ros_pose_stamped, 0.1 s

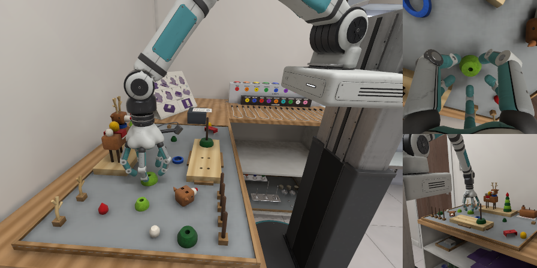R 624 205 926, 0 0 -100, 48 88 0, 64, tips 0 -40 147, 38 -13 147, 24 32 147, -23 32 146, -38 -12 147. Base. Camera 444 677 1249, 4 -92 -39, -100 -6 3
pose: {position: {x: 0.6239, y: 0.2051, z: 0.9260}, orientation: {x: 0.247, y: 0.969, z: -0.002, w: 0.000}}
gripper: {position: 0.0637}
thumb: {thumb_x: 0.0000, thumb_y: -0.0401, thumb_z: 0.1469}
index: {index_x: 0.0380, index_y: -0.0125, index_z: 0.1466}
middle: {middle_x: 0.0238, middle_y: 0.0320, middle_z: 0.1469}
ring: {ring_x: -0.0234, ring_y: 0.0320, ring_z: 0.1463}
little: {little_x: -0.0377, little_y: -0.0124, little_z: 0.1466}
base: {forward: 0.0000, left: 0.0000, turn_left: 0.000}

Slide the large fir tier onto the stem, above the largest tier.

pose: {position: {x: 0.6229, y: 0.2058, z: 0.9198}, orientation: {x: 0.247, y: 0.969, z: -0.002, w: 0.000}}
gripper: {position: 0.0634}
thumb: {thumb_x: 0.0000, thumb_y: -0.0402, thumb_z: 0.1469}
index: {index_x: 0.0380, index_y: -0.0127, index_z: 0.1465}
middle: {middle_x: 0.0239, middle_y: 0.0320, middle_z: 0.1468}
ring: {ring_x: -0.0236, ring_y: 0.0320, ring_z: 0.1463}
little: {little_x: -0.0378, little_y: -0.0125, little_z: 0.1466}
base: {forward: -0.0001, left: 0.0000, turn_left: 0.000}
